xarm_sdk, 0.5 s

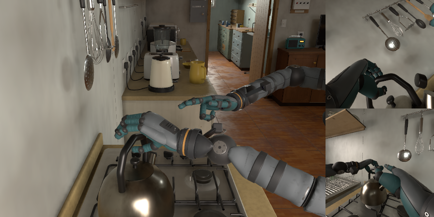R 354 352 231, -27 77 -57, 53 62 58, 41, tips 51 86 77, 26 139 103, 4 145 110, -9 39 57, -15 33 63. L 414 584 249, 76 31 -57, -53 -22 -82, 32, tips 15 -22 124, 21 -69 126, 4 -70 125, -12 -71 122, -28 -75 109. Camera -89 971 561, 67 -66 -35, -70 -71 0
right.set_servo_cartesian([353.9, 351.6, 230.8, 134.7, -35.2, 169.8])
right.set_gripper_position(361)
right.move_thumb(50.8, 86.1, 76.9)
right.move_index(25.8, 138.7, 102.8)
right.move_middle(3.9, 144.9, 109.8)
right.move_ring(-9.4, 39.4, 57.3)
right.move_little(-15.4, 32.7, 63.2)
left.set_servo_cartesian([414.4, 583.5, 249.0, -125.0, 0.0, -67.4])
left.set_gripper_position(287)
left.move_thumb(15.4, -21.9, 124.4)
left.move_index(20.9, -68.7, 125.6)
left.move_middle(4.1, -69.9, 125.3)
left.move_ring(-12.4, -71.0, 121.6)
left.move_little(-27.8, -74.9, 109.5)

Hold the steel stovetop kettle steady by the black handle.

right.set_servo_cartesian([353.4, 351.3, 230.9, 134.6, -35.2, 169.8])
right.set_gripper_position(359)
right.move_thumb(50.9, 86.9, 77.0)
right.move_index(25.8, 139.0, 102.3)
right.move_ring(-10.3, 37.5, 59.0)
right.move_little(-16.0, 35.3, 58.2)
left.set_servo_cartesian([413.8, 584.0, 248.7, -125.0, 0.0, -67.3])
left.set_gripper_position(139)
left.move_thumb(15.5, -29.3, 124.4)
left.move_index(20.9, -57.3, 125.6)
left.move_middle(4.1, -60.2, 125.4)
left.move_ring(-12.4, -61.3, 121.7)
left.move_little(-27.9, -65.9, 109.5)
